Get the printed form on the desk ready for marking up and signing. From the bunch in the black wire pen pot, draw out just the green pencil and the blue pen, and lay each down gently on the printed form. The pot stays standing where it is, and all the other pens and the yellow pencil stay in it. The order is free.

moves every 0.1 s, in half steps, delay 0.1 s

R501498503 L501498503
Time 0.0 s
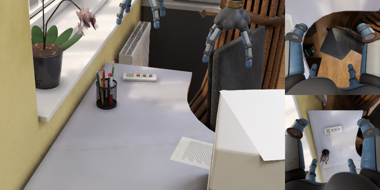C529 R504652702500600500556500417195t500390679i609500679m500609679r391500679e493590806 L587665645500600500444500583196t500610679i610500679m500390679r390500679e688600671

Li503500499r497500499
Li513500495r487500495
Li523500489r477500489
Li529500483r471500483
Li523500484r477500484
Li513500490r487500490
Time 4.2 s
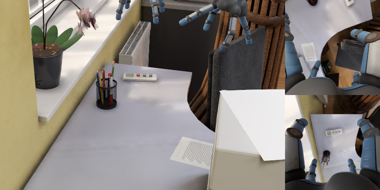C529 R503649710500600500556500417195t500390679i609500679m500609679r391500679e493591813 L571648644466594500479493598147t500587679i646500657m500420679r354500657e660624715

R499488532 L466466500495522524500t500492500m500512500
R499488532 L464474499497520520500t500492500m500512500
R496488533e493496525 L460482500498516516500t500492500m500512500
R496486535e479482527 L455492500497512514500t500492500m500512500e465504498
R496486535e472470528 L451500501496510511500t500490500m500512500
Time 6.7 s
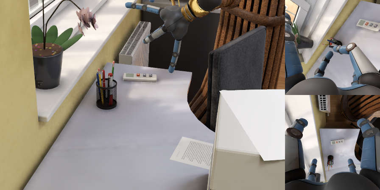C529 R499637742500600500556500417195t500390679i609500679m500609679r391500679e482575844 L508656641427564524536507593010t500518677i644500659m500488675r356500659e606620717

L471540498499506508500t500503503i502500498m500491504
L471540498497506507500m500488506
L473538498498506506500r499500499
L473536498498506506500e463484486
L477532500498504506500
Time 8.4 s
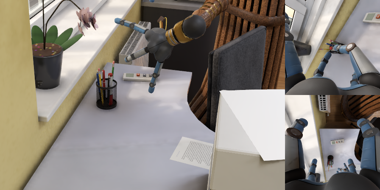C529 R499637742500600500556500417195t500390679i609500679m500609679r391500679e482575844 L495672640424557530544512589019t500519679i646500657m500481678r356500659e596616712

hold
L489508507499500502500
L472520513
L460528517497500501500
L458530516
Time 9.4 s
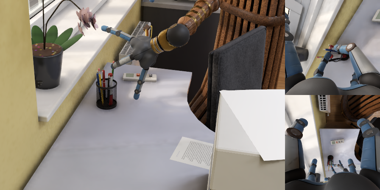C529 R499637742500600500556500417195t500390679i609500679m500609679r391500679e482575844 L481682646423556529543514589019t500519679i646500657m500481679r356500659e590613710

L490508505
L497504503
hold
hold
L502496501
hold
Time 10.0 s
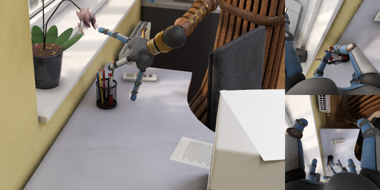C529 R499637742500600500556500417195t500390679i609500679m500609679r391500679e482575844 L479684647423557528543514589019t500519679i646500657m500481679r356500659e588612710

hold
Lt500495500m500504500r498500498
L502498501
Lt500495500m500505500
L502498501t500495500m500505500
Lt500495500m500505500
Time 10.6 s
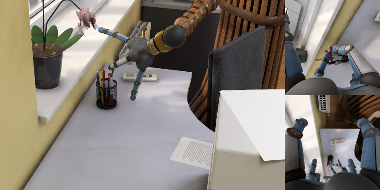C529 R499637742500600500556500417195t500390679i609500679m500609679r391500679e482575844 L479684647423557528543514589008t500513679i646500657m500486679r357500660e588612710

L502498501t500495500m500505500
Lt500499499m500502499
Lt500496497i498500502m500507495r499500499
Lt500493495i494500505m500512492r503500502
Lt500492495i492500506m500512493r507500506
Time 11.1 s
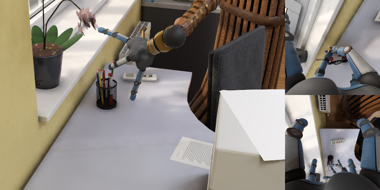C529 R499637742500600500556500417195t500390679i609500679m500609679r391500679e482575844 L479684647423557528543514589003t500511679i644500659m500488678r359500662e588612710

Li492500506r508500506
L502496501i492500506r506500504
L503486503i492500505r505500503
L505474504i492500505r507500504
L506462507i492500505r508500505
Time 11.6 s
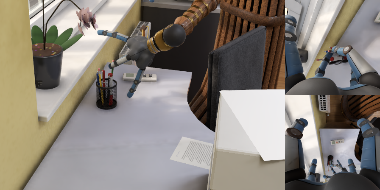C529 R499637742500600500556500417195t500390679i609500679m500609679r391500679e482575844 L479681647423557528543514589003t500511678i631500668m500488678r370500670e589612711

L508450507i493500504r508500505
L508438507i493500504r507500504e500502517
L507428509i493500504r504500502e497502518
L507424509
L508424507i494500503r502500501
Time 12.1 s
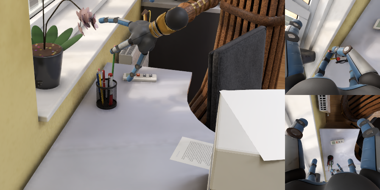C529 R499637742500600500556500417195t500390679i609500679m500609679r391500679e482575844 L480664649423557528543514589003t500511678i621500674m500488678r379500675e592614717

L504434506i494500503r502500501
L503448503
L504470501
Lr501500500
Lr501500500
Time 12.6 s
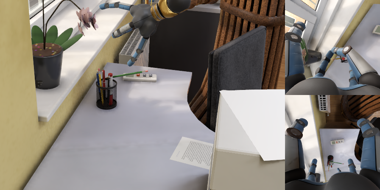C529 R499637742500600500556500417195t500390679i609500679m500609679r391500679e482575844 L481653650423557528543514589000t500508677i615500677m500492676r381500676e592615718

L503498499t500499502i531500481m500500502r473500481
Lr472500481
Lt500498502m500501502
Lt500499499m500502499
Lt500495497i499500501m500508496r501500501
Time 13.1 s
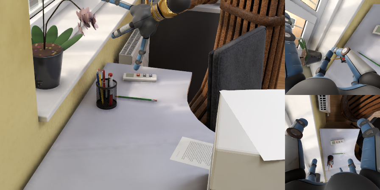C529 R499637742500600500556500417195t500390679i609500679m500609679r391500679e482575844 L481653650423557528543514589000t500508680i645500658m500491679r355500658e592615718

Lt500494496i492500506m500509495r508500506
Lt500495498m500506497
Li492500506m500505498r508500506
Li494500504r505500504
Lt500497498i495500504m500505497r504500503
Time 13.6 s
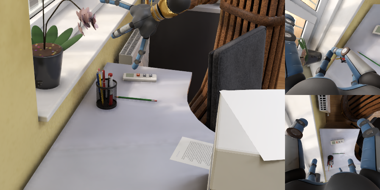C529 R499637742500600500556500417195t500390679i609500679m500609679r391500679e482575844 L481653650423557528543514589000t500507679i635500666m500492679r364500665e592615718

Li496500503r504500503
hold
Lt500500499i499500501m500501499
Lt500515506i503500498m500481507r498500498
Lt500556511i508500494m500451511r492500494
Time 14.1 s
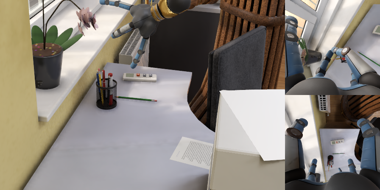C529 R499637742500600500556500417195t500390679i609500679m500609679r391500679e482575844 L481653650423557528543514589003t500511680i633500668m500489680r368500668e592615718

Lt500582504i512500491m500421506r489500492
Lt500575496i511500491m500416494r489500491
Lr493500494
Lt500521493m500470491
Lt500511496i505500496
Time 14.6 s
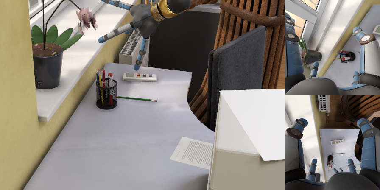C529 R499637742500600500556500417195t500390679i609500679m500609679r391500679e482575844 L481653650423557528543514589189t500602682i642500661m500394681r355500658e592615718

Li505500496
Lt500503499
Lt500498499i502500498m500501499
L506506500498498493500t500486499m500507499
L512516502497494484500t500487500m500511500
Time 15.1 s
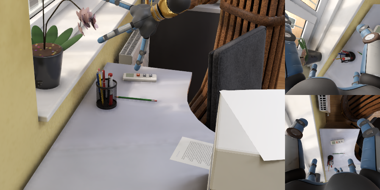C529 R499637742500600500556500417195t500390679i609500679m500609679r391500679e482575844 L481654650424558528543514589190t500604679i646500658m500394679r355500657e592615718

L518526504496492477500t500490500m500512500
L522534504494490470500t500495500m500512500
L524536505494490466500t500496500m500511500
L525536503492488465500t500496500m500511500
L525538503492488465500t500494500m500512500
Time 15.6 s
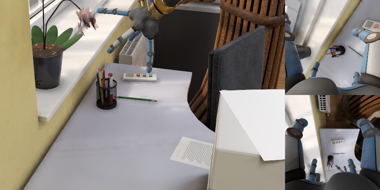C529 R499637742500600500556500417195t500390679i609500679m500609679r391500679e482575844 L487664650441579518537507593159t500591679i646500657m500412679r354500657e593615720

L526540505494488464500t500493500m500512500e476488508
L524538505494490464500t500492500m500512500
L522538504492490463500t500493500m500512500
L525540503492488463500t500493500m500512500
L523538502492488465500t500492500m500512500
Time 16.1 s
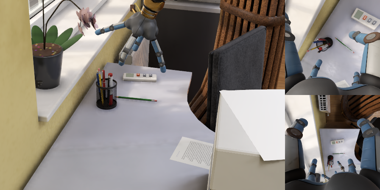C529 R499637742500600500556500417195t500390679i609500679m500609679r391500679e482575844 L494676651470595507528502596130t500580679i646500657m500430679r354500657e588613721

L522538504494488466500t500492500m500512500
L522538504494490466500t500492500m500512500
L520532503493492472500t500490500m500512500
L516524502494492476500t500489500m500512500
L513514500497494486500t500488500m500512497
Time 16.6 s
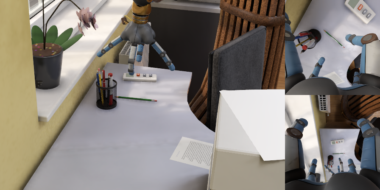C529 R499637742500600500556500417195t500390679i609500679m500609679r391500679e482575844 L500686651498600500519500598098t500565679i646500657m500448679r354500657e581608720

Lt500488500m500512492
Lt500487500m500511489
Lt500487498m500511487
Lt500487492m500512491
R503502499 L502502501t500488488m500511495
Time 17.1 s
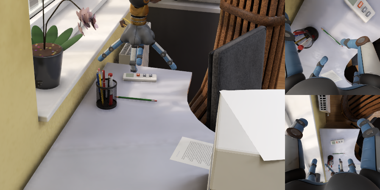C529 R499637742500600500556500417195t500390679i609500679m500609679r391500679e482575844 L501686651499600500518500598059t500545677i646500657m500467664r354500657e580608720

R503512499e499514497 L502512501t500490488m500510499e490506498
R504528500e499530497 L503526499t500488491m500511500e490524498
R504542500e499540497 L503540499t500490495m500505500e493536495
R503550499e501544498 L503550499t500493498m500505499e494536493
R503544499e501542498 L502546501t500496499e494536493
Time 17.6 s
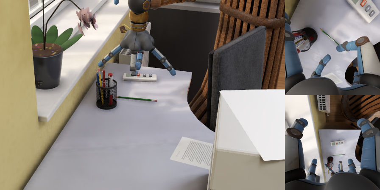C529 R499646742500600500556500417195t500390679i609500679m500609679r391500679e482583844 L500696651500600500518500598030t500528663i646500657m500479663r354500657e580615720

R503540499e501540498 L502540501t500496500e493536495
R502536501e499538497 L504536500t500496500e493536495
R504536501e499540497 L504536501t500495500m500501500e493536495
R504536500e499540497 L502538501t500495500e493536495
R503538499e499540497 L502538501t500499499m500502499e493536495
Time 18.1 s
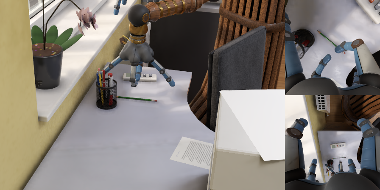C529 R499656742500600500556500417195t500390679i609500679m500609679r391500679e482592844 L500706652499600500518500598022t500522663i646500657m500481663r354500657e580624720

R503532499e497536497 L503532499t500496497i496500504m500507496r502500502e493536495
R503516499e495528496 L503518499t500499500i499500500m500501500r499500500e493528497
Lt500496499i497500502m500504498r502500502
Lt500495498i494500505m500506496r507500506
Lt500500501i503500498m500497502r500500499
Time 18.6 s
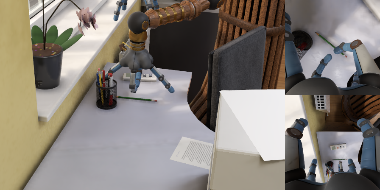C529 R499662742500600500556500417195t500390679i609500679m500609679r391500679e482600844 L500711651499600500518500598011t500517661i642500660m500486660r357500660e580633720

Lr497500498
hold
L503504499
L504516500
L506526500
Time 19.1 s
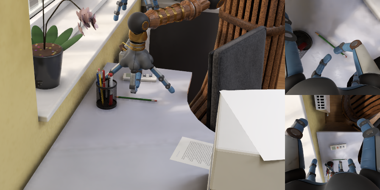C529 R499662742500600500556500417195t500390679i609500679m500609679r391500679e482600844 L501713651499600500518500598017t500519663i646500657m500482663r354500657e580633720

L506530500501500498500
L506528500
L504526500
L504524500
L504518501
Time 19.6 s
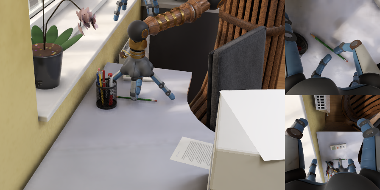C529 R499662742500600500556500417195t500390679i609500679m500609679r391500679e482600844 L501721651501600500518500598017t500519663i646500657m500482663r354500657e580632718

L502514501
L502512501
L503508499
hold
Lm500499501
R503500499
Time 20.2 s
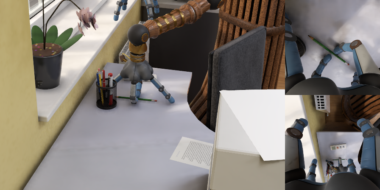C529 R499662742500600500556500417195t500390679i609500679m500609679r391500679e482600844 L501724651500600500518500598017t500518662i646500657m500482662r354500657e579632717

Lt500501501
Lt500496501m500504501
hold
Lt500496501m500504501
Lt500495500m500504500
Lm500504500
Lt500496501m500504501
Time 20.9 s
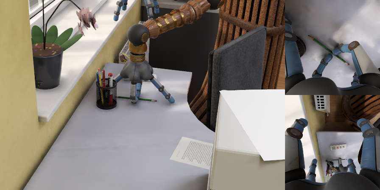C529 R499662742500600500556500417195t500390679i609500679m500609679r391500679e482600844 L501724651500600500518500598004t500512662i646500657m500488662r354500657e579632717

Lt500501500m500499500
Lt500499499i498500502m500501498r503500503
Li495500504r506500505
Li494500505m500502499r506500505
Li495500504r505500504
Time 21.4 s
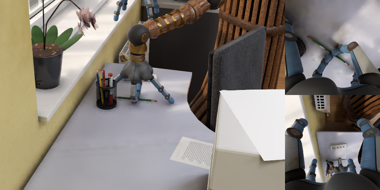C529 R499662742500600500556500417195t500390679i609500679m500609679r391500679e482600844 L501724651500600500518500598002t500510661i643500661m500489661r358500661e579632717

Li494500505r506500504
Li493500505r506500505
L504498500i494500504r506500505
L504496501i496500503r506500505
L504492501i494500504r502500501
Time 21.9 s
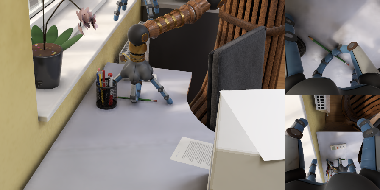C529 R499662742500600500556500417195t500390679i609500679m500609679r391500679e482600844 L501723651500600500518500598001t500510662i638500664m500490661r362500665e580632718

L504488500i494500504m500501500r500500499
L504484500r499500499
L504480501r503500502
L502476501t500499500r505500503
L503474499
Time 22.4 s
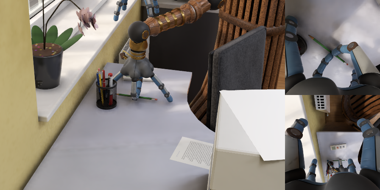C529 R499662742500600500556500417195t500390679i609500679m500609679r391500679e482600844 L502719651500600500518500598001t500510662i632500668m500490662r365500666e580633719

L503470499
L503464499m500502499
L504466501t500499499
L504470501
L503480499
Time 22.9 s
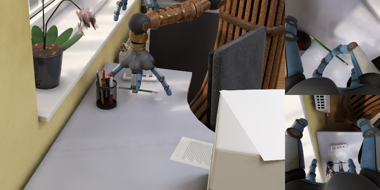C529 R499662742500600500556500417195t500390679i609500679m500609679r391500679e482600844 L502711651500600500518500598000t500510662i632500668m500490662r369500668e581633720

L503490499
hold
hold
L513498488499506502500
L527496474499514502500
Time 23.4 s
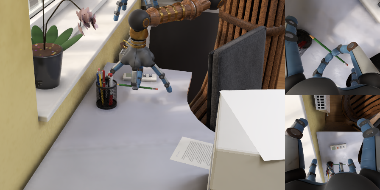C529 R499662742500600500556500417195t500390679i609500679m500609679r391500679e482600844 L502709651500600500519500598000t500510662i632500668m500490662r369500668e581634720

L538494461500520500500
L543492452500522500500
L546492445500520500500
L548492439500518500500
L549492431e497494469
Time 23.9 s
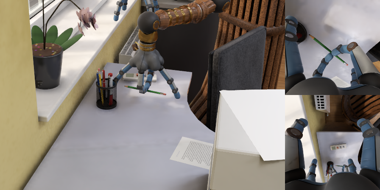C529 R499662742500600500556500417195t500390679i609500679m500609679r391500679e482600844 L512708639500600500537500593000t500510662i632500668m500490662r369500668e585635714

L549494424500504500500e491490467
L548494422500500500500e489486460
L549496420500496500500e489484455
L548496417500494500500
L548494417498494499500
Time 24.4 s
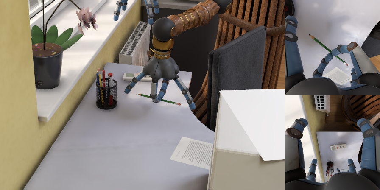C529 R499662742500600500556500417195t500390679i609500679m500609679r391500679e482600844 L525706618500600501538500592000t500510662i632500668m500490662r369500668e583632703

L551496421
L551498425497498501500
L554502430
L556502435500498500500
L558506441
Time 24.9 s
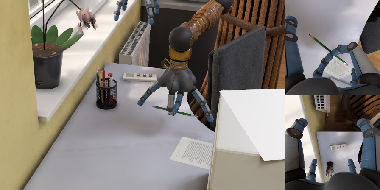C529 R499662742500600500556500417195t500390679i609500679m500609679r391500679e482600844 L539707596499600500536500593000t500510662i632500668m500490662r369500668e584629690

L560508443
L558508441
L558508442
L556508446e508480456
L552508451
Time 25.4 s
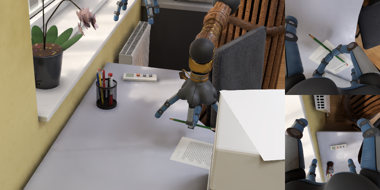C529 R499662742500600500556500417195t500390679i609500679m500609679r391500679e482600844 L555709580500600501536499593000t500510662i632500668m500490662r369500668e588625677

L543508458
L536508466
L526504476
L519504484
L509502493
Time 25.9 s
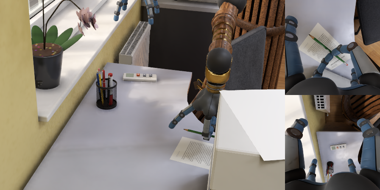C529 R499662741500600500556500417195t500390679i609500679m500609679r391500679e482600844 L565712570499600501536499593000t500510662i632500668m500490662r369500668e591621669

L504498500
hold
hold
hold
hold
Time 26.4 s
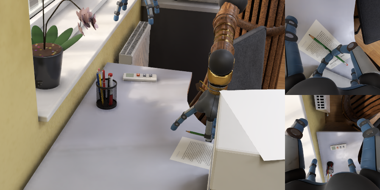C529 R499662741500600500556500417195t500390679i609500679m500609679r391500679e482600844 L566712569500600500536500593000t500510662i632500668m500490662r369500668e591622669

hold
L499496504
hold
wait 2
L502508501
L501520503
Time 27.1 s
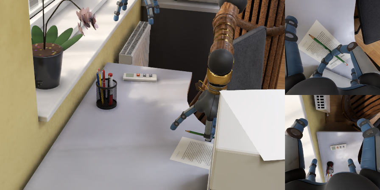C529 R499662742500600500556500417195t500390679i609500679m500609679r391500679e482600844 L565712570500600500536500593000t500510662i632500668m500490662r369500668e591622669

L499526502498500499500
L497528501
L499524502
L501520503
L501514503
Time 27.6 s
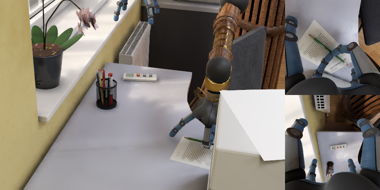C529 R499662741500600500556500417195t500390679i609500679m500609679r391500679e482600844 L565720569500600500535500594000t500510662i632500668m500490662r369500668e592621666

L501512503
L501508503
L501506503
hold
hold
